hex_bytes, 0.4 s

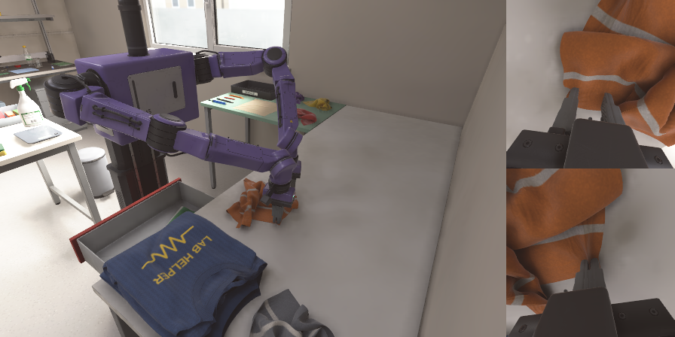R 84 622 733, 0 100 0, 94 0 -35, 3. L 127 614 885, 0 100 1, -99 0 14, 37. Base. Camera 1416, 0 50 86, 100 0 0

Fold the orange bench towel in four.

800800800800800800FEB7FF7EF8577FF7FE80F9C4800800800
